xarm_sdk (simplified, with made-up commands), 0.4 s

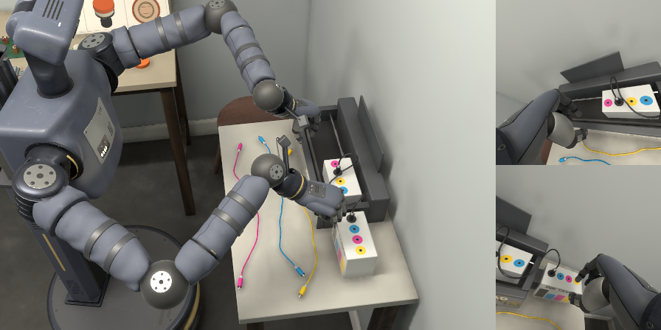R 681 -121 179, 21 5 -98, 98 -5 21, 12, tips 15 28 125, 15 65 125, 6 44 74, -10 40 66, -22 39 59. L 619 129 179, 6 -1 -100, -73 -69 -4, 11, tips 15 -28 124, 15 -66 125, 6 -43 74, -10 -40 66, -21 -39 60. Base. Camera 595 -853 1190, -9 65 -76, 99 10 -3
right.set_servo_cartesian([680.8, -120.6, 178.5, 168.1, -3.6, 87.7])
right.set_gripper_position(103)
right.move_thumb(15.3, 27.9, 124.6)
right.move_index(15.4, 65.3, 125.2)
right.move_middle(6.3, 43.9, 74.5)
right.move_ring(-9.6, 40.3, 65.7)
right.move_little(-21.7, 38.9, 59.3)
left.set_servo_cartesian([618.5, 129.1, 178.8, -177.8, -2.5, -46.7])
left.set_gripper_position(101)
left.move_thumb(14.7, -28.1, 124.1)
left.move_index(15.2, -65.8, 125.3)
left.move_middle(5.9, -43.3, 73.9)
left.move_ring(-10.0, -39.9, 66.0)
left.move_little(-21.4, -39.2, 59.7)
base.move(0.0, 0.0, 0.0)

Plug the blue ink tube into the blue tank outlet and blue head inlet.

right.set_servo_cartesian([660.3, -134.9, 171.1, 166.2, 11.1, 95.7])
right.move_thumb(15.2, 28.6, 124.6)
right.move_index(15.2, 65.9, 125.4)
right.move_middle(6.3, 43.9, 74.1)
right.move_little(-21.5, 38.9, 59.3)
left.set_servo_cartesian([584.8, 155.5, 171.5, -177.3, 11.6, -48.1])
left.set_gripper_position(103)
left.move_thumb(15.0, -27.7, 124.4)
left.move_index(14.8, -65.6, 125.0)
left.move_middle(5.8, -43.5, 74.2)
left.move_ring(-10.1, -39.9, 66.0)
left.move_little(-20.8, -39.3, 58.9)
